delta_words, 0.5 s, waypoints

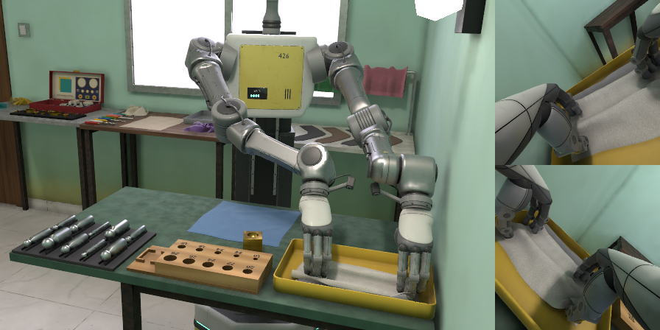R 172 501 962, -1 100 -6, -9 -6 -99, 56, tips 13 15 134, 24 86 136, 7 88 135, -11 87 132. L 339 501 899, 0 100 -3, 21 3 98, 46, tips 14 -22 133, 25 -80 135, 7 -89 135, -11 -82 131. Base. Camera 1303, 1 28 96, 100 -2 0

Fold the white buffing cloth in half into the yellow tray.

R left 1 down 1 near 2 tipaway 0 close 13t500507500i500494500m500492500r500490500 L down 1 near 1 tipaway 0 close 12t500494500i499505499m500506500r500507500
